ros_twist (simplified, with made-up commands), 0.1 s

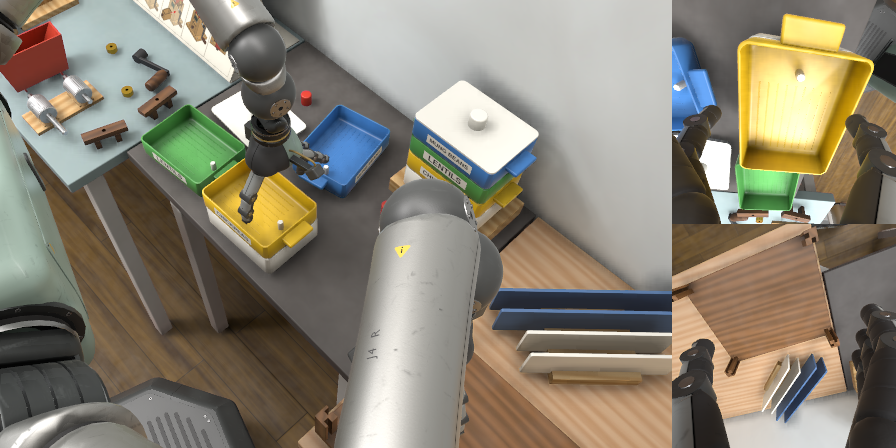R 448 -292 302, 0 0 -100, 0 100 0, 126, tips 0 -75 145, 23 74 147, 0 74 147, -23 74 147. L 449 136 130, -2 0 -100, -93 -37 1, 115, tips 0 68 145, 23 -102 129, 0 -65 147, -23 -102 130. Base. Camera 217 -479 1028, 27 47 -84, 88 -47 2

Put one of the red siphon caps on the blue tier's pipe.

right_twist: {linear: {x: 0.000, y: 0.000, z: 0.000}, angular: {x: 0.00, y: 0.00, z: 0.00}}
right_gripper: {position: 0.126}
right_thumb: {thumb_x: 0.000, thumb_y: 0.000, thumb_z: 0.000}
right_index: {index_x: 0.000, index_y: 0.000, index_z: 0.000}
right_middle: {middle_x: 0.000, middle_y: 0.000, middle_z: 0.000}
right_ring: {ring_x: 0.000, ring_y: 0.000, ring_z: 0.000}
left_twist: {linear: {x: 0.074, y: 0.111, z: 0.017}, angular: {x: 0.02, y: -0.04, z: 0.55}}
left_gripper: {position: 0.098}
left_thumb: {thumb_x: 0.000, thumb_y: -0.018, thumb_z: 0.001}
left_index: {index_x: 0.000, index_y: 0.000, index_z: 0.000}
left_middle: {middle_x: 0.000, middle_y: 0.038, middle_z: 0.000}
left_ring: {ring_x: 0.000, ring_y: 0.000, ring_z: 0.000}
cmd_vel: {linear: {x: 0.000, y: 0.000}, angular: {z: 0.00}}
